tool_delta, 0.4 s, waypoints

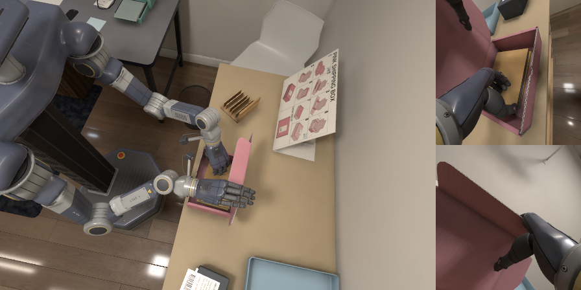R 123 756 175, 84 51 -18, 49 -86 -12, 96, tips 15 -12 123, 21 107 124, 4 106 126, -13 107 121, -27 101 104. L 43 922 337, -4 99 10, -43 -11 89, 44, tips 15 -18 124, 20 -80 125, 4 -75 126, -12 -75 121, -27 -77 110. Base. Camera 1753, 6 91 42, 100 -7 0

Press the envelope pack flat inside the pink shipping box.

R499486529491500499500t500500501i500499501m500500500r500499501l499503499 L499498510497501500501t500500500i501497500m500501499r500500500l500500500 B500500500
